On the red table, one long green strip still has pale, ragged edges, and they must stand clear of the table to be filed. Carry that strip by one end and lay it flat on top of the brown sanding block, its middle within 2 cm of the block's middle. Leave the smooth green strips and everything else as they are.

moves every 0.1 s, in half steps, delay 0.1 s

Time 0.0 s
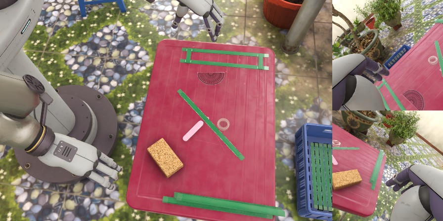C564 R444673299500600500593500464106t516488636i528615637m505616638r482616634 L512671400500600500407500536105t517512636i528385637m506384638r482384634

hold
Lm500501500
Lm500519500r501510502
Lm500542495r504541499
Lm500565476r506570479
Li500501500m500561461r506570459
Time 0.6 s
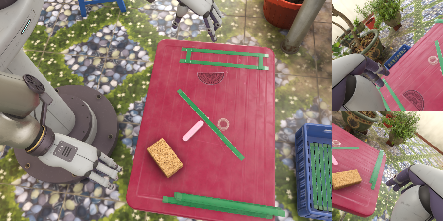C564 R444673299500600500593500464106t516488636i528615637m505616638r482616634 L512671400500600500407500536091t516512636i528385637m506425633r486422633

Lr503544462
Lr501517477
Lr500505490
Li500501500m500501498r500504491
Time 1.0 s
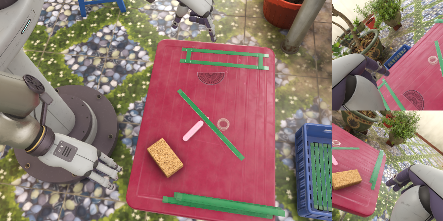C564 R444673299500600500593500464106t516488636i528615637m506616638r482616634 L512671400500600500407500536071t517512636i528386637m505463600r489466596

L498504496500498500500t500494501i499509501
L496510488500494500500t500489501i499514501
L496520478498490500500t500488501i499514501r500500499
L493528470496484498500t500488500i499512499
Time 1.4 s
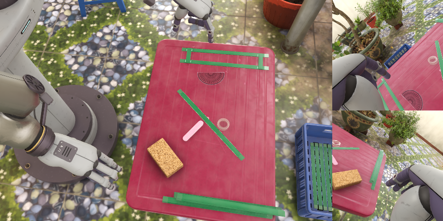C564 R444673299500600500593500464106t516488636i528615637m506616638r482616634 L511672399500600499406500533058t517505637i527397638m505464599r489470588

L491536464496476498500t500490499i499511491
L493540462494470498500t500490493i499511484
L491544464494466498500t500489485i499512477
L489544464494464498500t500487481i499511483
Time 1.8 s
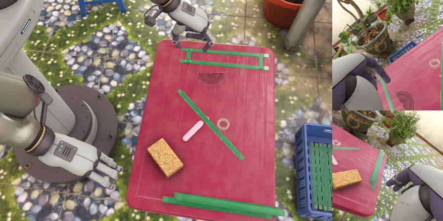C564 R444673299500600500593500464106t516488636i528615637m506616638r482616634 L509682390501600495401502512033t517488631i526413624m505464599r489469588

L491542468494464498500t500489484i499511490
L491544472494464500500t500489489i499509497
L491544472494464500500t500493495i500504499
L491544474494464498500i500503500
